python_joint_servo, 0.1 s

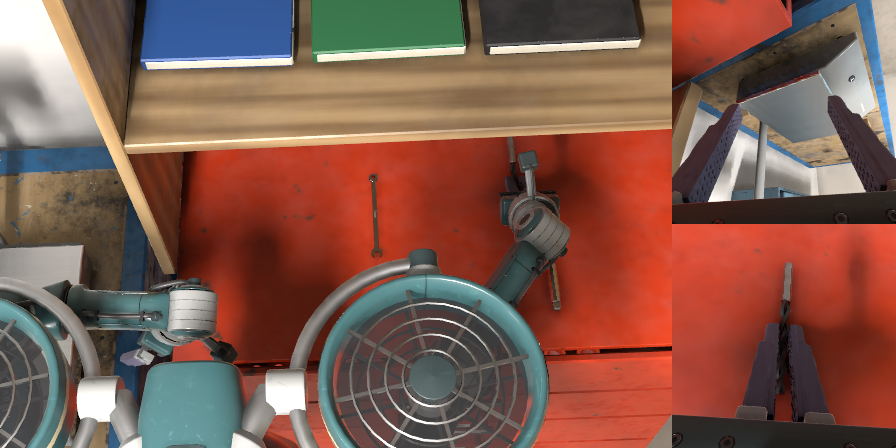R joints 61 20 35 38 9 -61 136, 573 -426 17, 74 0 -67, 0 -100 0, 9. L joints 96 17 -93 111 79 -115 155, 331 128 70, 27 46 -85, -90 43 -5, 80. Torso joints 688. Camera -237 -190 1409, 48 3 -88, -3 -100 -5
right.servo_j([1.072, 0.358, 0.612, 0.656, 0.164, -1.062, 2.381])
right.gripper.move(0.009)
left.servo_j([1.677, 0.302, -1.621, 1.930, 1.385, -2.011, 2.706])
left.gripper.move(0.080)
torso.move(0.688)

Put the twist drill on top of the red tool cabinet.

right.servo_j([1.069, 0.352, 0.610, 0.689, 0.159, -1.088, 2.391])
right.gripper.move(0.000)
